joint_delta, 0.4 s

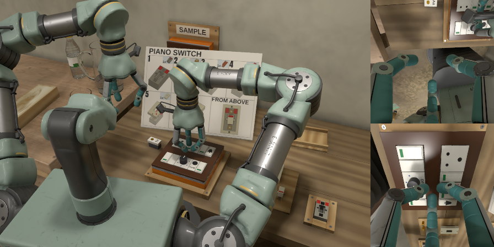R joints 117 25 -99 109 -98 102 -88, 421 -71 94, 0 0 -100, 74 -67 0, 13, tips 0 -15 146, 15 9 147, -10 6 147. L joints 137 26 -97 99 -88 121 -43, 379 99 259, 0 1 -100, 26 -97 -1, 56, tips 0 36 147, 31 -18 147, -31 -18 147. Torso joints 188. Base. Camera -273 -247 707, 78 21 -59, 23 -97 -4

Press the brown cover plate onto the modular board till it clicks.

R472481495501482476530487t500508500i493495500m506496500 L500500500500500500500499t500499500i500500500m500500500 B500500500
